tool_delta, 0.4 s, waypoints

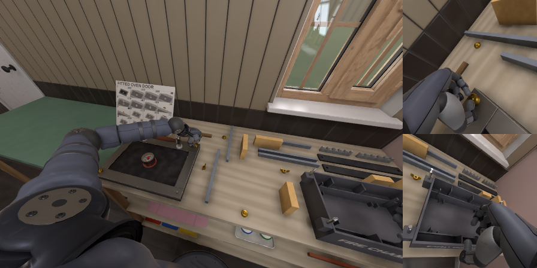R 502 414 91, 0 100 0, 60 0 80, 18, tips 17 24 106, 17 70 107, 7 44 74, -10 40 66, -21 39 60. L -34 554 524, 0 100 0, -63 0 -78, 2, tips 18 -34 106, 18 -59 107, 6 -43 74, -10 -40 66, -22 -39 59. Base. Head 28 42. Camera 596, 0 67 74, 100 0 0

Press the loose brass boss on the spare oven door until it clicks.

R500500500500500500499t500500500i500500500m500500500r500500500l500500500 L500500511500500501501t500500501i500499501m500500500r500500499l500500500 B500500500 E499500
